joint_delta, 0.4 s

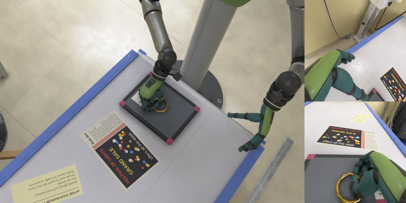R joints 15 10 -45 92 -14 -62 90, 535 2 11, 24 43 -87, 88 -48 0, 0, tips 18 35 106, 20 53 108, 6 43 72, -10 40 65, -21 39 58. L joints 12 33 3 118 33 -86 91, 547 309 239, 42 -63 -65, -54 -75 38, 96, tips 15 12 123, 21 -106 124, 4 -106 125, -13 -107 122, -28 -104 102. Camera 1062 191 1207, -42 -16 -90, -53 84 10

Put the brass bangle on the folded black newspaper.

R504500505521509479488500t500504498i500496498m500500496r500500496l501501496
